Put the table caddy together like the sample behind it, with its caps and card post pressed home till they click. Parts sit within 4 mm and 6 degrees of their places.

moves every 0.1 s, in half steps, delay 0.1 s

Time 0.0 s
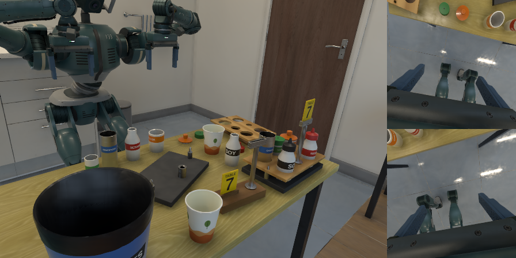C522 R402549477501600501424501435110e330505459 L472545520499600501424500435110e498502589

hold
B503500499
B511501497
B522503494
B534504490
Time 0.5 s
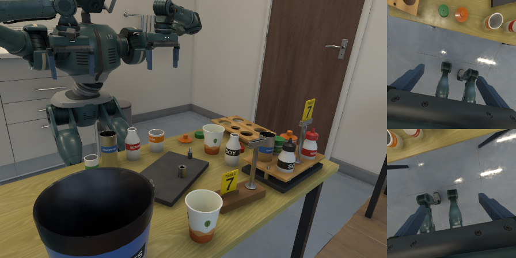C522 R403549475501600500424501435110e330505458 L474545517500600500423500436110e499502587

B543504487
B551505485
B557506484
B562506483
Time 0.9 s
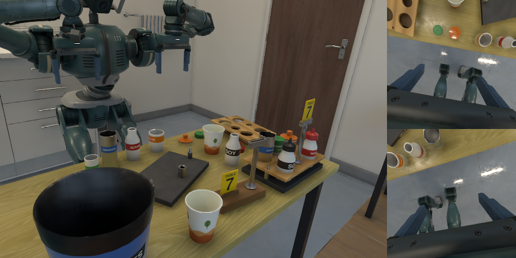C522 R413549460501600500421501439110e339505447 L486545499500600501421500439110e512502570

B565506482
B566507481
B565507481
B561506482
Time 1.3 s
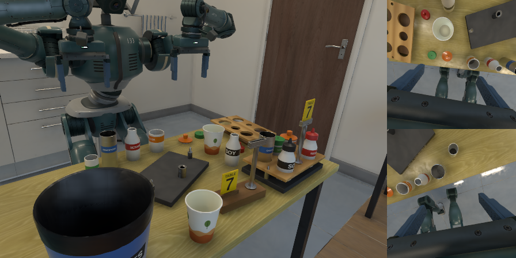C522 R427549438501600501418501443110e352505430 L502545473499600501418500443110e532502543

B556505483
B549505486
B541504488
B531503491
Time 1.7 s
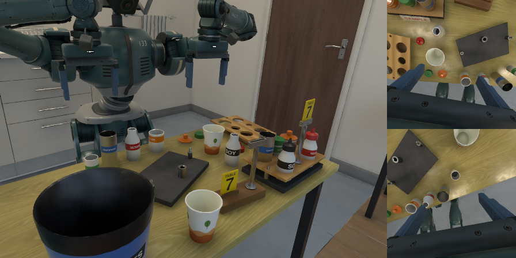C522 R437549418501600501415501447110e362505413 L514545450499600501415500447110e548502517

B521502494
B510501497
hold
hold
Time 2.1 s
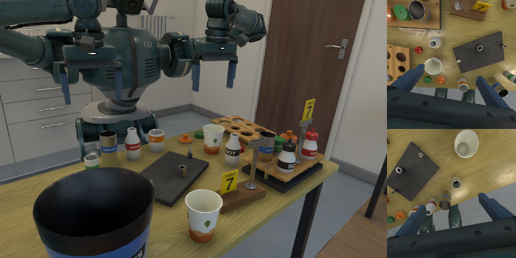C522 R441549412501600501414501449110e366505406 L517545443499600501414500449110e554502506

hold
hold
L507508511
L515516523
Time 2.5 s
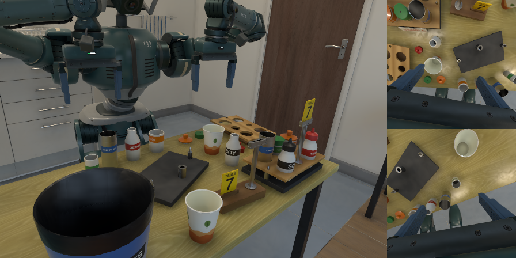C522 R440549412501600501414501448110e366505407 L517545443500600501414500449110e553502507

L528528541
L541542560
L551552576500498500500
L558558587
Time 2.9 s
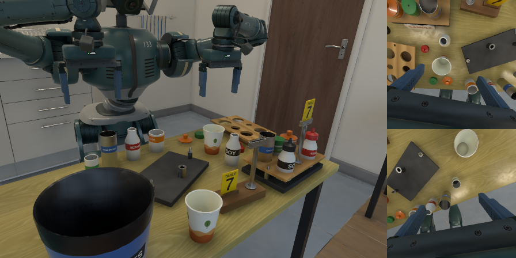C522 R440549412501600501414501448110e366505407 L524553454500600500414500448110e559507516

L559562591
L559562591e510548610
L561562590e499546614
L561562590501498498500
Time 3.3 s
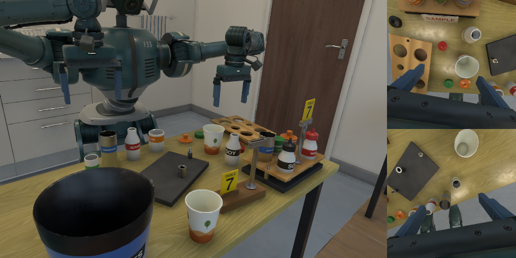C522 R440549412501600501414501448110e366505407 L537566474499600500415500448110e564518540

L559562591
L559562591
L559560591
L561560590501498498500
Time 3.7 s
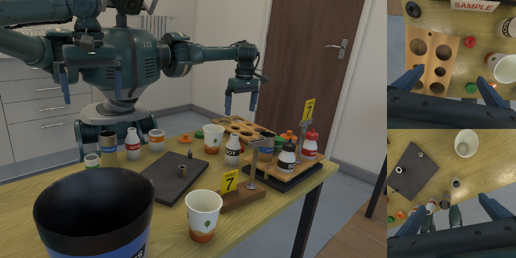C522 R440549412501600501414501448110e366505407 L550580494500600500415500447110e559529565

L554554582
L545546568
L532534550
L520520529
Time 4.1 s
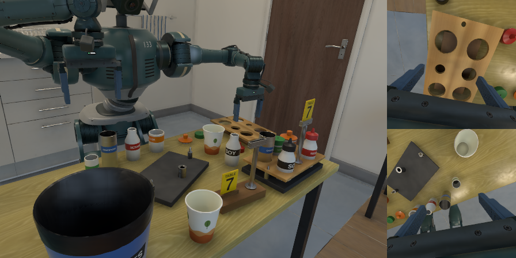C522 R440549412501600501414501448110e366505407 L560591510500600501415500447110e548536582

L510510513
hold
hold
hold
hold
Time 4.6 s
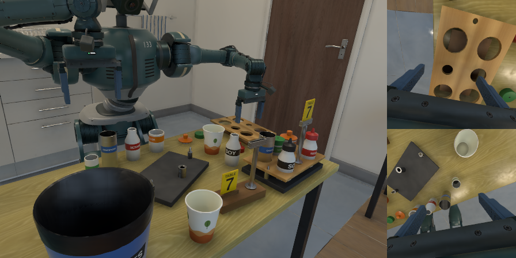C522 R440549412501600501414501448110e366505407 L562593513500600501416501446110e546537586

hold
L498504499
L496512499499498502500e497506503
L496520499e497508503
L498524499
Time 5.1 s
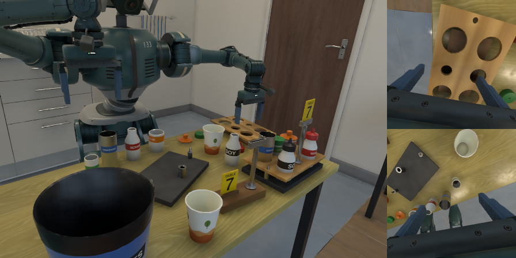C522 R440549412501600500414501448110e366505407 L562594513500600500416500446110e546538586

L500526500
L500522500
L500512500
L500506500
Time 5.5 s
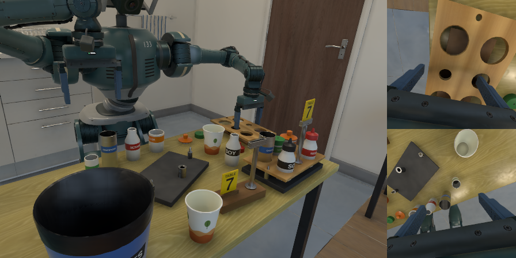C522 R440549412501600500414501448110e366505407 L561599513500600500416500446110e546538585

hold
hold
L500498500500500500472
hold
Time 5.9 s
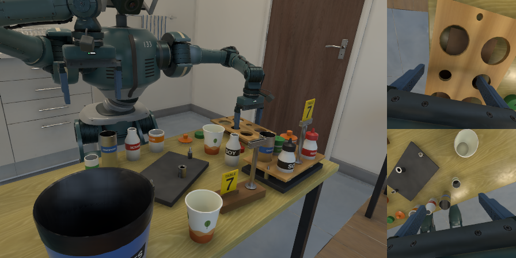C522 R440549412501600501414501448110e366505407 L561600513500600500416500446110e546538585

L500500500
hold
hold
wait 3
L500490500
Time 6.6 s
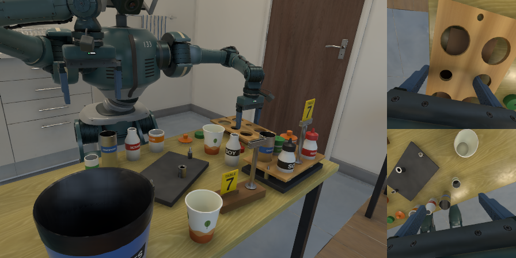C522 R440549412501600501414501448110e366505407 L561600513500600500416500446091e546538585

L498478499500502500500
L492460488500504500500
L482446475500508500500
L469438456500514500500
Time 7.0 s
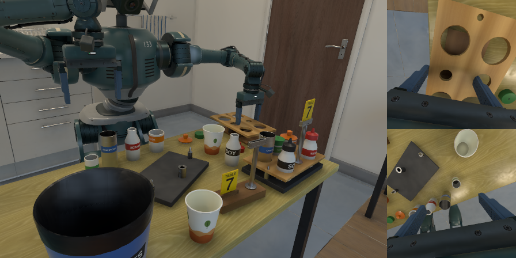C522 R440549412501600500414501448110e366505407 L560593511500600500415500448091e546537585

L456438437500518500500
L443444421500524500500
L438452412499526502500
L433464408499528502500
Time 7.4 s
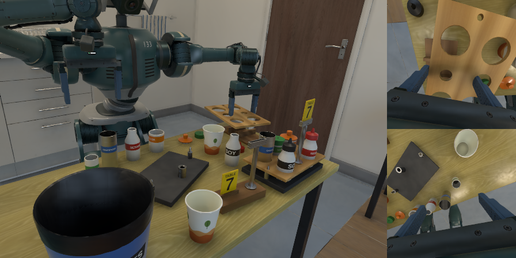C522 R440549412501600500414501448110e366505407 L550581497500600501408500461091e555533573

L432474404499530502500e538452386
L430484403500530500500
L431492401500530500500
L430498400499530502500
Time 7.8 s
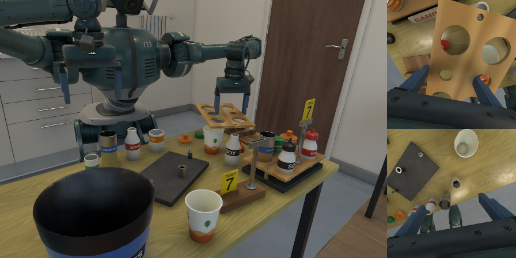C522 R440549412501600500414501448110e366505407 L535576476500600501401501483091e564523547

L428502399499530502500
L428502399497530500500e480476374
L430502400497532500500e467480377
L430502400499532502500e461490384
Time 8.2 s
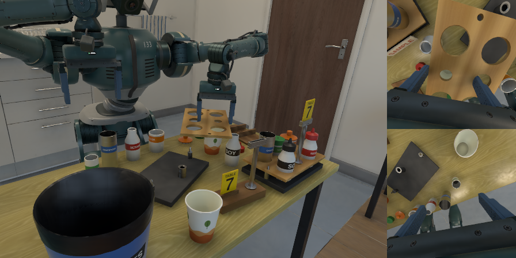C522 R440549412501600500414501448110e366505407 L520576454500600501400500506091e562517518

L430506400499530502500e451500387
L433508400499530502500e443502393
L434510401497530500500
L441520412497526500500
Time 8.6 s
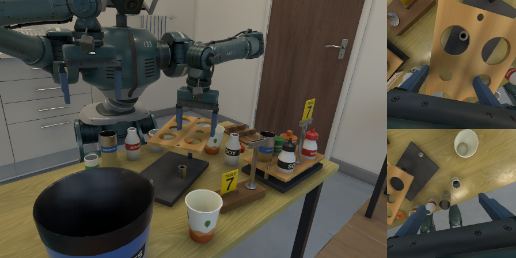C522 R440549412501600500414501448110e366505407 L504577432500600501404499529091e551516493

L451530425497522500500
L468538448497516500500
L483544467500510500500
L496538486500504500500
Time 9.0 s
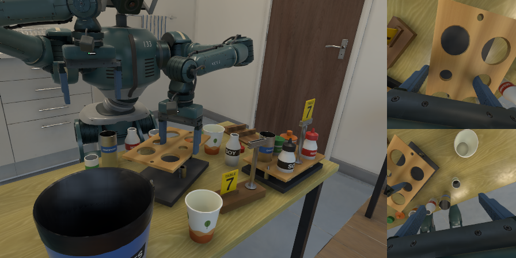C522 R440549412501600500414501448110e366505407 L494584418500600500410500543091e540520478

L501526496
L503512500
hold
hold
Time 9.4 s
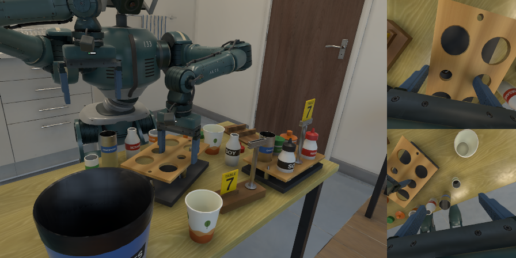C522 R440549412501600500414501448110e366505407 L494589417500600500410500544091e538524476

hold
L503502500
L503504500e498498499
L503510500e500500500
L503516500e502504501
L503522500
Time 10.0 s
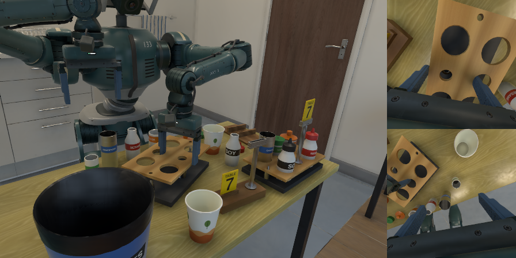C522 R440549412501600501414501448110e366505407 L495590417500600500410500544091e538524476

L502522501
L500520500
L500518500
L500514500
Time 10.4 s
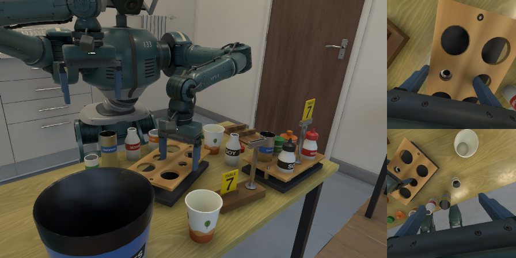C522 R440549412501600501414501448110e366505407 L495595417500600500410500544091e539526476

L500508500500500500515
L500504500
hold
L500500500
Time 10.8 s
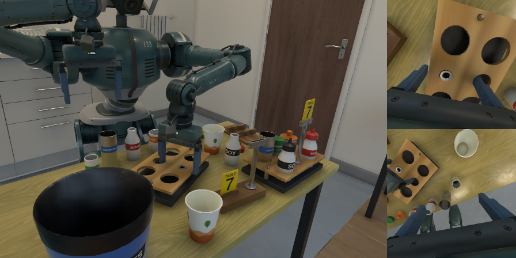C522 R440549412501600500414501448110e366505407 L495597417500600500410500544101e538527476

hold
hold
L503488500
L506472499
L514448496500504500500
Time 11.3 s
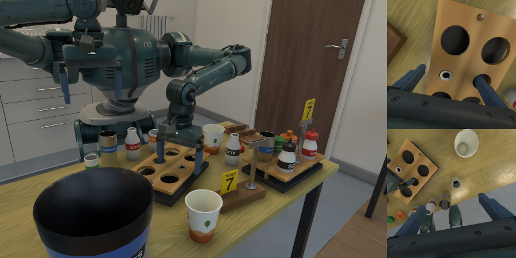C522 R440549412501600501414501448110e366505407 L495597417500600500410500544106e539527476

L522426495500508500460
L535404493500512500460e509450518
L543392489500514500460
L557396485500518500460
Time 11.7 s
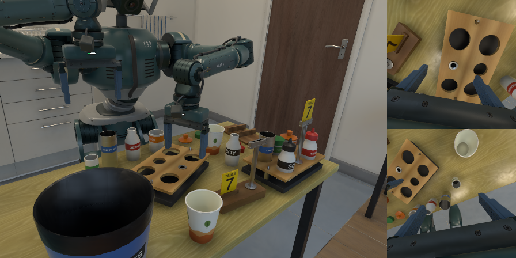C522 R440549412501600501414501448110e366505407 L500581416500600500413500549093e540520478

L569410482500522500460
L588436479501528498460
L601458475501532498462
L611482473500536500500e502500501
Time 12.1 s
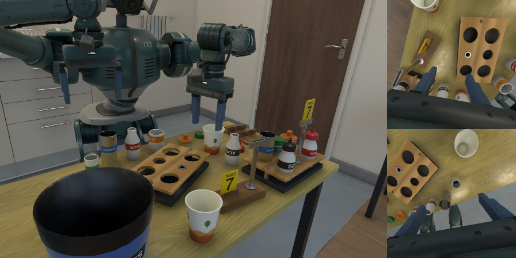C522 R440549412501600500414501448110e366505407 L515562412500600500422500563057e541513482

L611500473500536500500e495504493
L596510476500532497500
L572518479500524497500
L544520487500514497500
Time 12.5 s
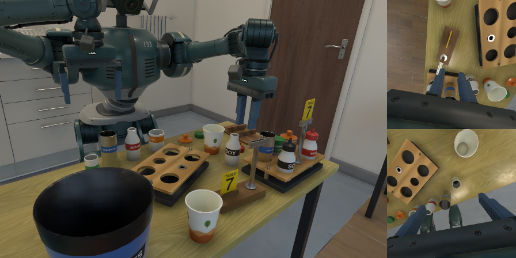C522 R440549412501600500414501448110e366505407 L538560407499600501440499580028e540514480

L522516495498508499500
L508510499
hold
hold
